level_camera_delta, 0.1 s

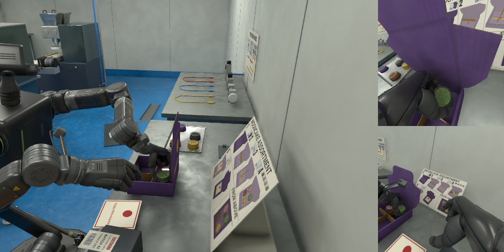R -169 444 595, 22 85 47, 94 -31 11, 48, tips 15 4 125, 15 90 126, 6 44 74, -10 41 66, -21 39 60. L -86 587 838, 22 94 -26, -76 0 -65, 34, tips 15 -13 125, 15 -79 126, 6 -45 64, -11 -42 57, -22 -41 52. Base. Camera 656, 1 42 91, 100 -2 0

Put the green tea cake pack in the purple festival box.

R500500500500500500501t500500500m500500500r500500500l500500499 L500520499500500500485t502492499i501508499m500500500r500500500l501501501 B500500500
